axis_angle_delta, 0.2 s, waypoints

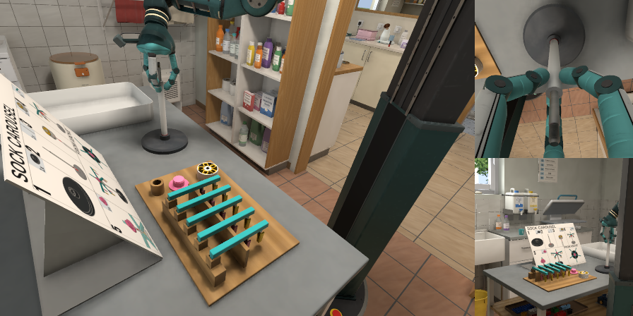R 619 -18 194, -1 0 -100, -2 -100 0, 15, tips 0 -15 153, 14 8 153, -14 8 153. Base. Camera 378 701 449, -1 -83 -56, -99 -5 9

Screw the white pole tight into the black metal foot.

position: 0.0 0.0 -0.1; rotation: 0.00 0.00 -1.00 24.5; gripper: 0.0; thumb: 0.0 0.5 -0.3; index: -0.7 -0.4 -0.4; middle: 0.8 -0.4 -0.4
base: 0.0 0.0 0.0
